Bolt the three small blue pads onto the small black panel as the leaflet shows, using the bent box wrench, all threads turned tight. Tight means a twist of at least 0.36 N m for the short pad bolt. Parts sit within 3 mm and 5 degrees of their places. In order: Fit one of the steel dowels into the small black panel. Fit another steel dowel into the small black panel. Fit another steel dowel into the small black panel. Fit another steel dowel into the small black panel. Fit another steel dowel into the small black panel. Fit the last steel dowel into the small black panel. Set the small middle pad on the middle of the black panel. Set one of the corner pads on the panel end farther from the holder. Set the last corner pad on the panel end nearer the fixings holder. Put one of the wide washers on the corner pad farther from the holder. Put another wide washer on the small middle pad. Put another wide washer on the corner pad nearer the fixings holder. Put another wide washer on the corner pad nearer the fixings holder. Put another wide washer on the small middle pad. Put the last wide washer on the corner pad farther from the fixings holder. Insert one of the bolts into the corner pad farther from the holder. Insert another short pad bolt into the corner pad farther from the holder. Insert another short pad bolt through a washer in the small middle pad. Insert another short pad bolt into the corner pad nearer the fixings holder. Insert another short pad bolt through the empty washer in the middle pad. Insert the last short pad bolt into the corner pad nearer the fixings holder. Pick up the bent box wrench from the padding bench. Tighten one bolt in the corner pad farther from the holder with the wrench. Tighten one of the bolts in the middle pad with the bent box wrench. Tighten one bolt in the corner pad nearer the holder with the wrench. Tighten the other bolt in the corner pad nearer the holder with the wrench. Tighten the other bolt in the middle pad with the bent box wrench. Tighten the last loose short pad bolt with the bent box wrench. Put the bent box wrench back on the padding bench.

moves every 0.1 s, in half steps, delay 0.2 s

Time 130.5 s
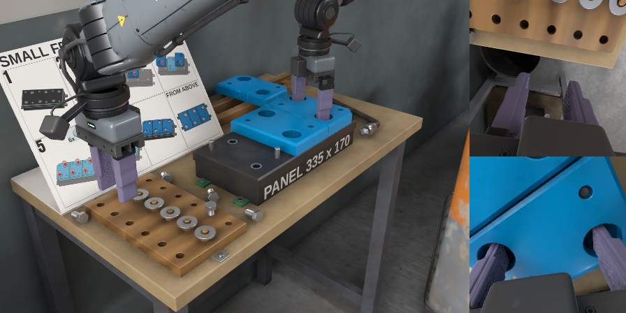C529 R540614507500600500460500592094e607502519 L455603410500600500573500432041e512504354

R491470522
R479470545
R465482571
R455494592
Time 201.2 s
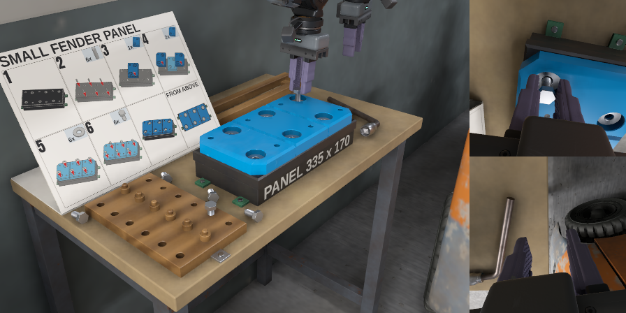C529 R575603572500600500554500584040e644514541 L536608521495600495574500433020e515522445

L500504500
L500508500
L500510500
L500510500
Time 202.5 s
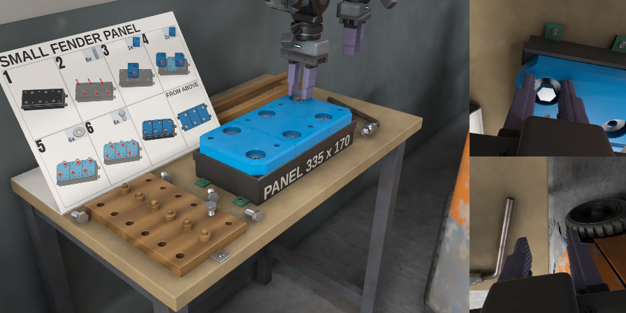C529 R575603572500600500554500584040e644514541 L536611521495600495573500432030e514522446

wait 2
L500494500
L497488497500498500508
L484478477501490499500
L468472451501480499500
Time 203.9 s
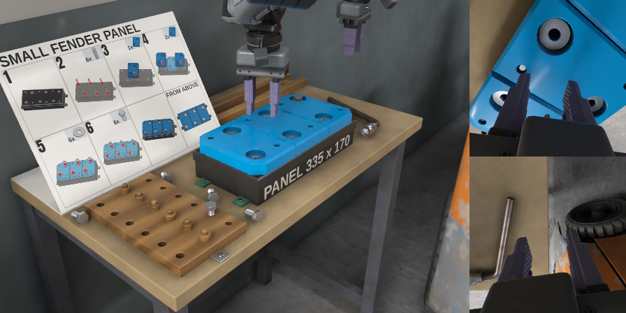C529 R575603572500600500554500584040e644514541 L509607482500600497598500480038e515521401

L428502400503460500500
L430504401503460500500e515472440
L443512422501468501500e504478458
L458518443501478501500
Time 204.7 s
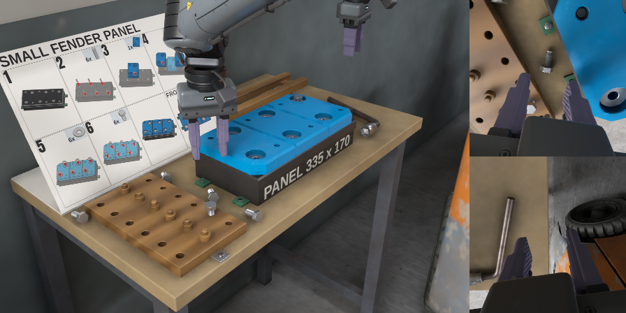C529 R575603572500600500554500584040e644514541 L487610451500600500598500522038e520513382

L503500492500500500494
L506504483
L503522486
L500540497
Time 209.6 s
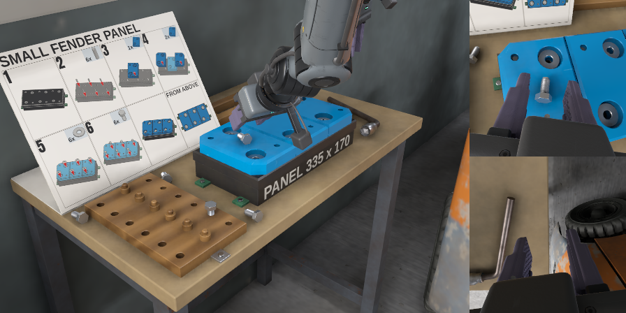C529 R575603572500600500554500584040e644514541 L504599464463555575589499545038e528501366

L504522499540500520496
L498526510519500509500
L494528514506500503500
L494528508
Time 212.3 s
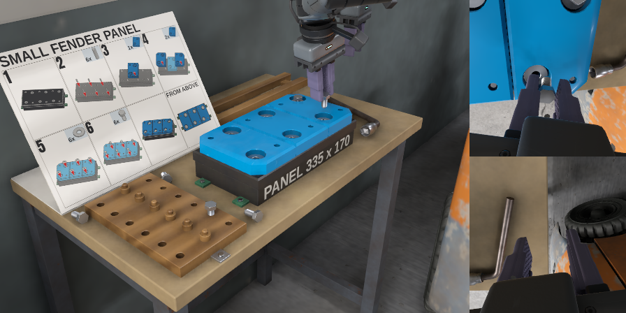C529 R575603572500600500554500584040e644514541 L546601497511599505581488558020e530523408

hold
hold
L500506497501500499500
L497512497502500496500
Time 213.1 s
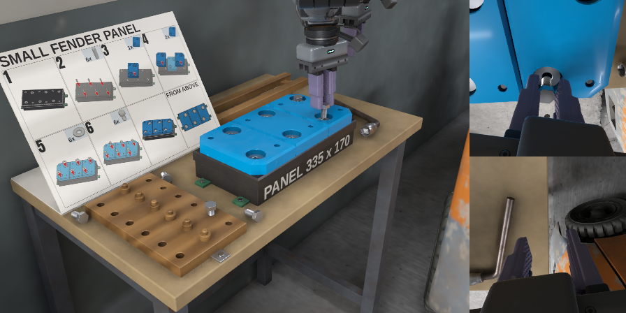C529 R575603572500600500554500584040e644514541 L545607495506600493585498553020e529524414

L500506500
L500504503
L500506503
L501508501
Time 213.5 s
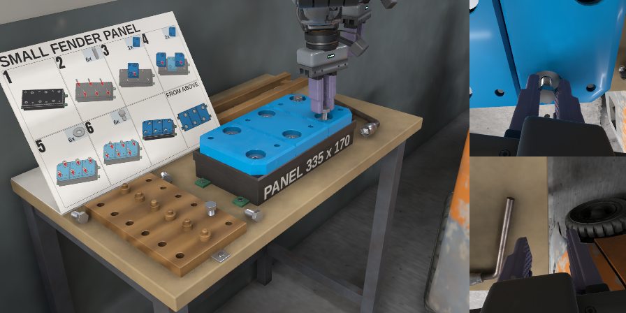C529 R575603572500600500554500584040e644514541 L545609495506600493585498553020e529525414

L500508500
L500508500
hold
hold
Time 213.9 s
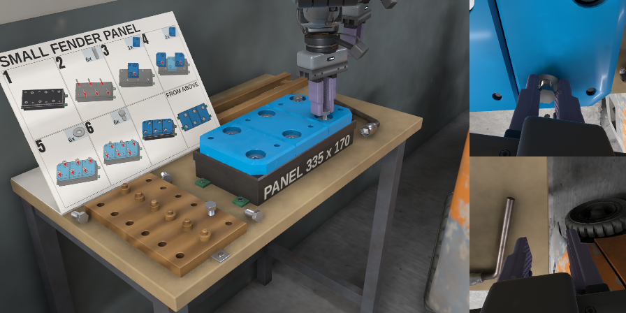C529 R575603572500600500554500584040e644514541 L545610496506600494585498553020e529525415

hold
L500500500500500500510
hold
hold
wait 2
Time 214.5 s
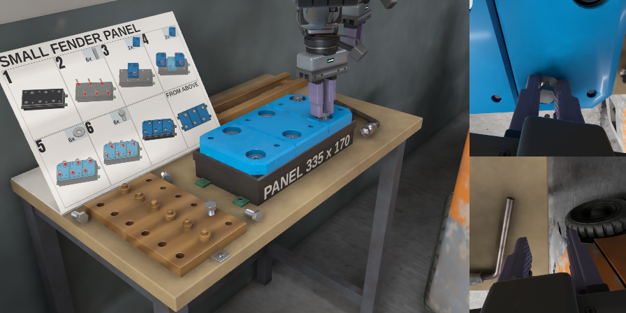C529 R575603572500600500554500584040e644514541 L545611496506600494585498553030e529525415

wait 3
L500494500
L497488497500500500508
L488478481501498501500
L475474458503496503500
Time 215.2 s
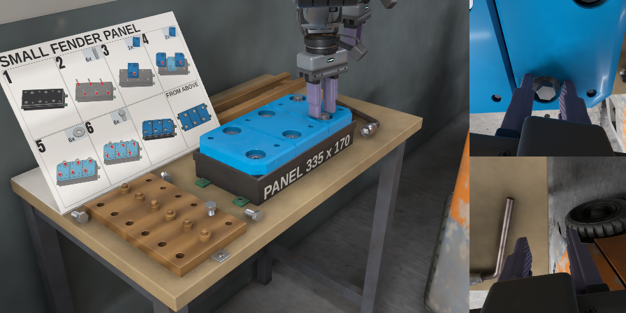C529 R575603572500600500554500584040e644514541 L545610496506600494585498553030e529525414

L460484431503492503500
L446498413503490503500
L442504406504492504500e478468409
L444504405504492504500e476462410
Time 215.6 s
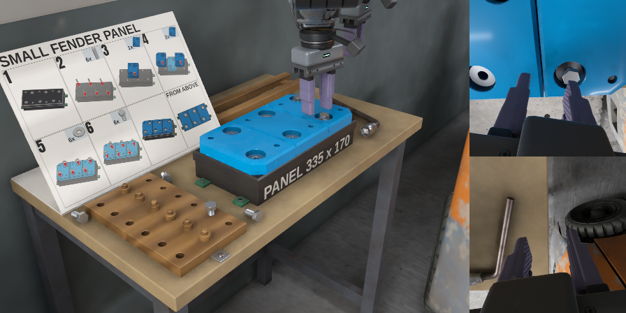C529 R575603572500600500554500584040e644514541 L538606484504600496582499557038e526521399

L442504406504492504500
L442506406506490503500
L442504406504490504500
L442504406504492504500
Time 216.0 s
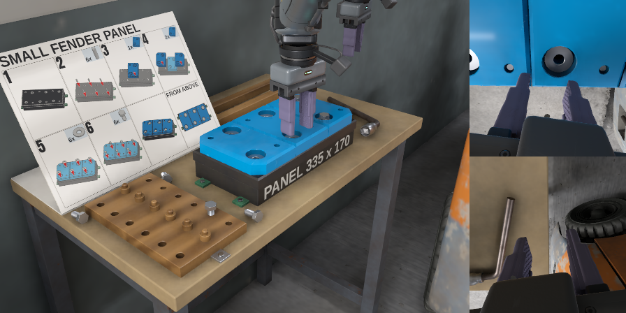C529 R575603572500600500554500584040e644514541 L525607463502600499578499562038e523512379

L441504407504492504500
L446506410504492504500e482448446
L459512429503492503500
L469516452503494503500
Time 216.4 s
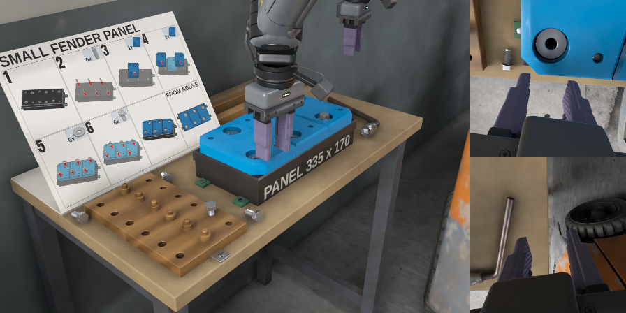C529 R575603572500600500554500584040e644514541 L513608442498600503574499567038e521500365

L485512478
hold
hold
hold
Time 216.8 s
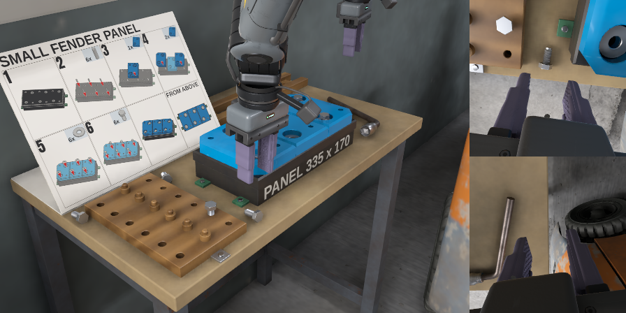C529 R575603572500600500554500584040e644514541 L507610433497600505571499570038e520497362

L506530495499502501493
L510562488
L513574488
L512572489
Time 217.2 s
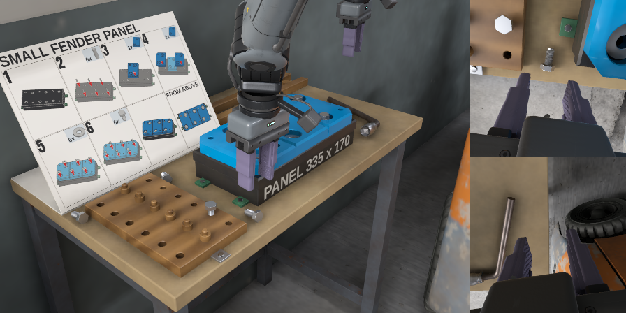C529 R575603572500600500554500584040e644514541 L508617432496600504572500569038e520500365

L507564493
L503550497499500499469
L500526500
hold
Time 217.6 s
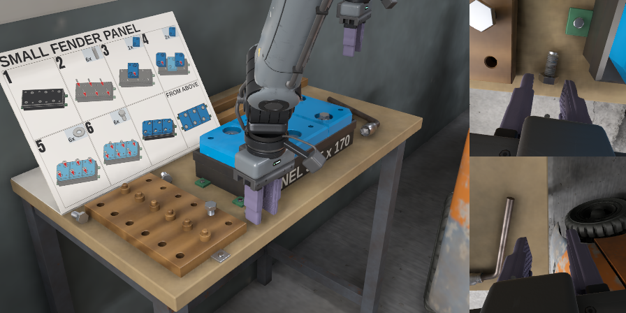C529 R575603572500600500554500584040e644514541 L510631430496600504572500569022e522506372

hold
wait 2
L500504500
L500492500
L500462500
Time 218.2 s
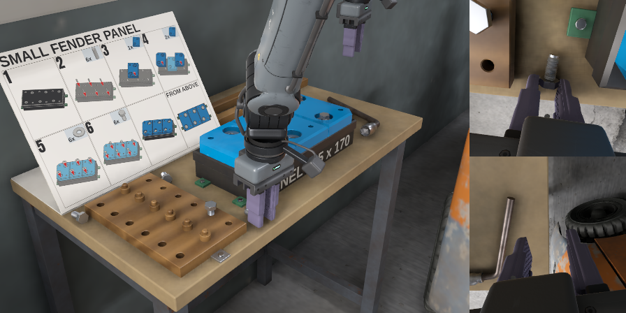C529 R575603572500600500554500584040e644514541 L510631430496600504572500569020e522506372

L500428500
L500406500e486450450
L504398507506494497500e488448451
L513424529517474489500
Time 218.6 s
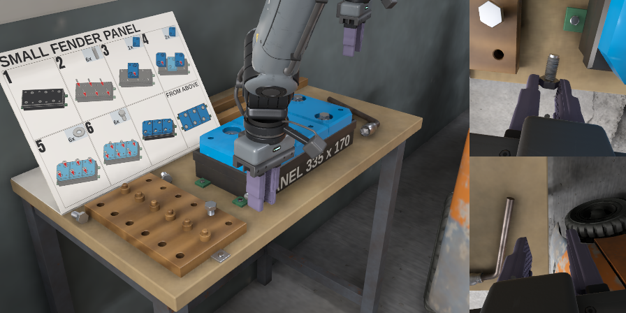C529 R575603572500600500554500584040e644514541 L510617430497600503572500569020e521499364

L527458549528454480500
L533480562532446473500
L532490561534444469500
L529494558532444467500
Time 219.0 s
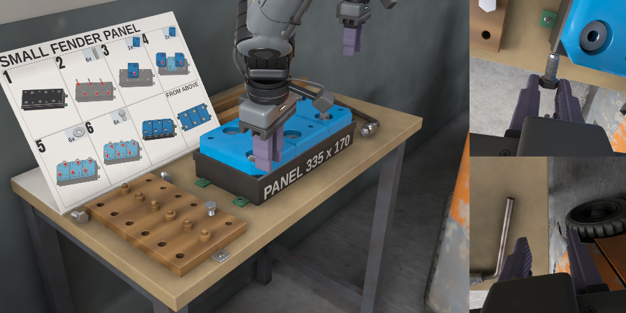C529 R575603572500600500554500584040e644514541 L515606440506597522547478585020e528495361

L529494552530446464500
L527492552527446461500
L525490550527448458500
L522490547527448458500e529514522
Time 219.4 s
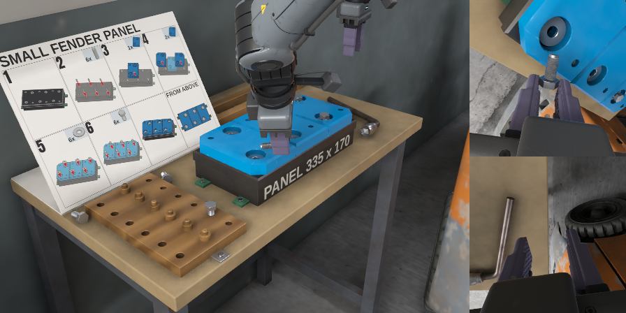C529 R575603572500600500554500584040e644514541 L521604452516586549499451587020e538498365

L520490545526450457500e529514525
L517490542526452454500e530518529
L516490540524452453500
L513490537526454451500
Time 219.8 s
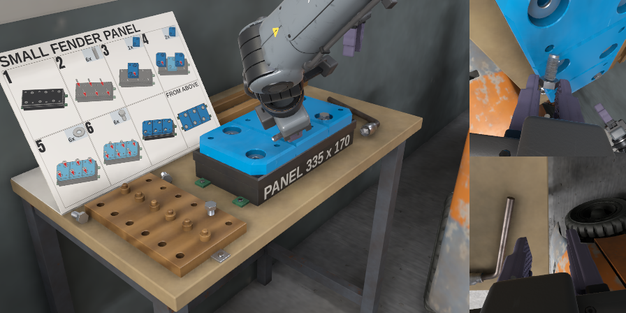C529 R575603572500600500554500584040e644514541 L526602462519567572450444566020e545502371

L510490534526456451500
L506488530526458449500
L502488528526460449500
L501490524527460447500
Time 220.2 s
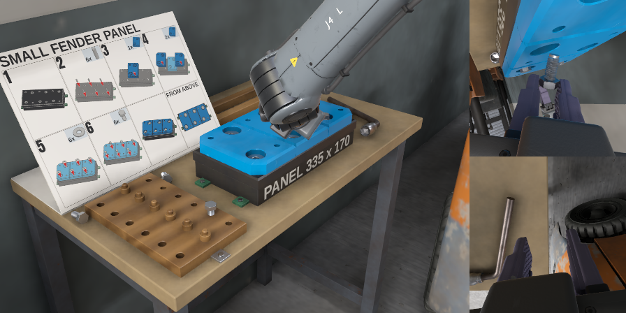C529 R575603572500600500554500584040e644514541 L528599470512544589413461531020e550507379

L498494521527462450500
L498508515523472460500
L498522510517482471500
L498518504509490486500
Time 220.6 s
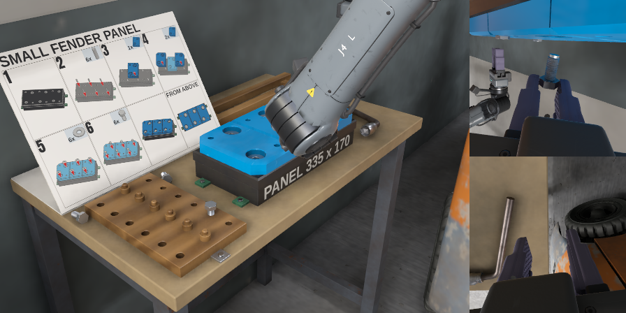C529 R576603572500600500554500584040e644514541 L528599474499523597400494501020e551512388

hold
L501500499
hold
hold
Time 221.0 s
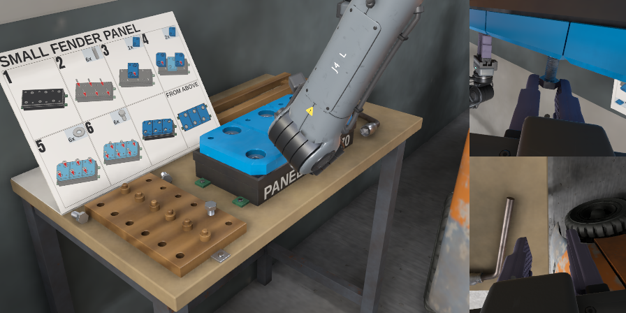C529 R575603572500600500554500584040e644514541 L528601475496519598400500496020e548515391

hold
L499506499503500500500
L497512497506500500500
L497516500
L500514500
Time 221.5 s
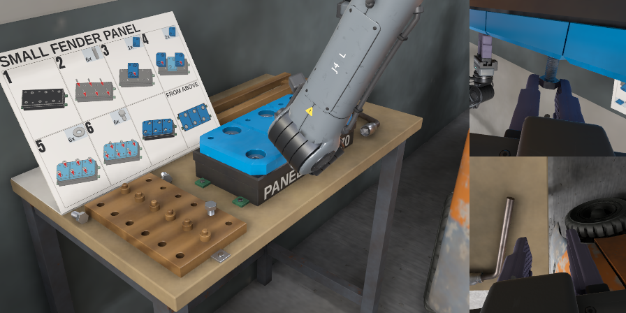C529 R575603572500600500554500584040e644514541 L527602475496518598400500496020e545516393

L500512500
L499510499
L499506501
L501504501
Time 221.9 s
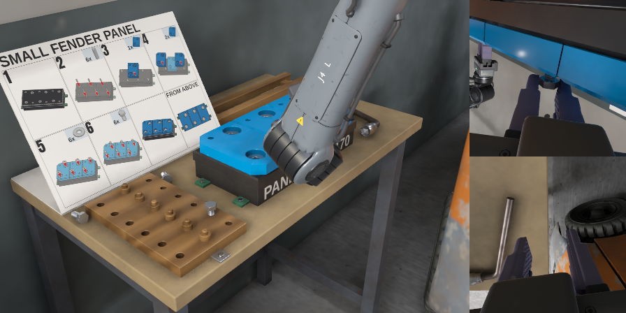C529 R575603572500600500554500584040e644514541 L527605475496517598400500496020e542518394

L503506500
L501508499
L500510500
L500510500
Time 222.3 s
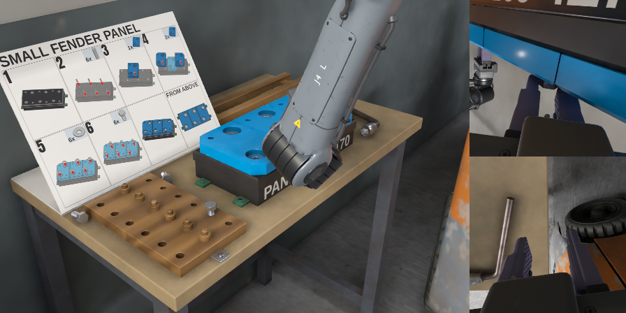C529 R575603572500600500554500584040e644514541 L527606475496517598400500496020e540518396

L500506500
hold
hold
L500500500500500500510
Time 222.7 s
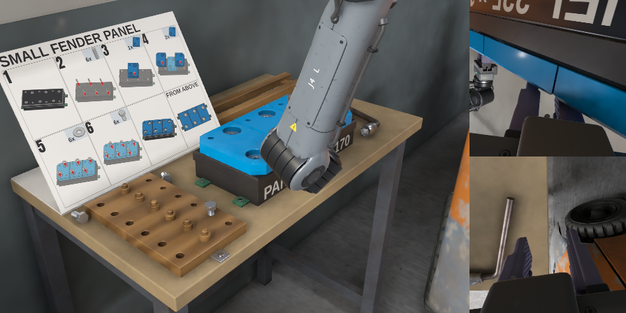C529 R575603572500600500554500584040e644514541 L527608475496517598400500496020e538519397

hold
hold
hold
hold
hold
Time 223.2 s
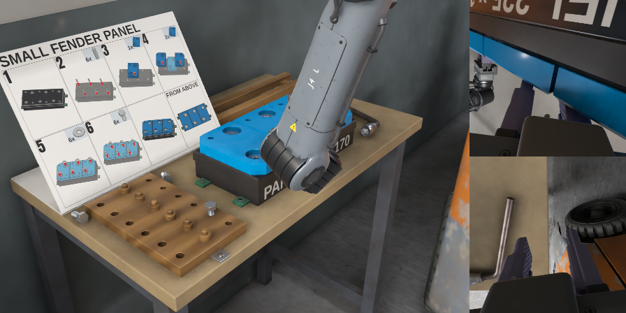C529 R575603572500600500554500584040e644514541 L527608475496517598400500496030e538519397

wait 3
L500494500
L500486500499502501503
L497472497489508502500
L489462491476516506500
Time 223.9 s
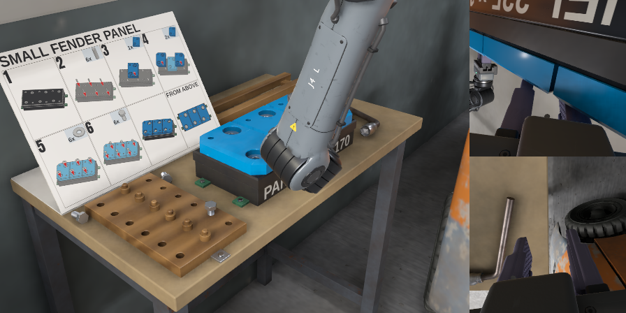C529 R575603572500600500554500584040e644514541 L527607475496517598400500496030e540518395

L474478472456524511500
L455500457440528515503
L437508441432524515500
L426508430429516515500
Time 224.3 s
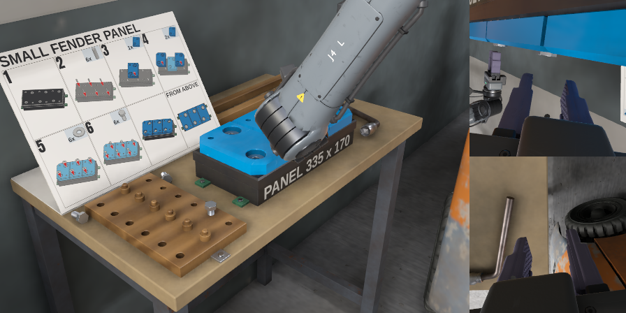C529 R576603572500600500554500584040e644514541 L523602471509542590401495512033e552509384

L421510415426506514500
L413512404425498513500e470490471
L412514396425492510500e482506498
L413516395427486510500e511524539
